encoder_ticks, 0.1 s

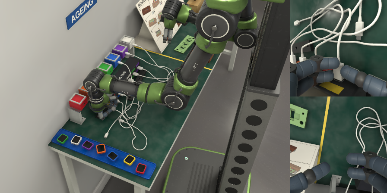R joints 0 -22 131 -39 -95 -105, 337 -288 157, 8 1 -100, -15 99 0, 23, tips 0 -21 129, 12 19 130, -12 19 130. L joints -4 11 78 -5 -90 -109, 488 128 38, -26 -52 -81, 28 76 -58, 5, tips 0 11 128, 12 -7 129, -12 -13 132. Torso joints 777. Base. Camera 37 1174 1292, 19 -67 -72, -96 -27 0
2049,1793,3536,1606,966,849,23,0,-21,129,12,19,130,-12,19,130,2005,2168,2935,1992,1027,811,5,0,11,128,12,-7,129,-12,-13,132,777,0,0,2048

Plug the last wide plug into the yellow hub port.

2049,1793,3535,1607,966,849,23,0,-21,129,12,19,130,-12,19,130,2005,2171,2932,1992,1028,812,0,0,10,127,12,-7,129,-12,-6,127,777,0,0,2048
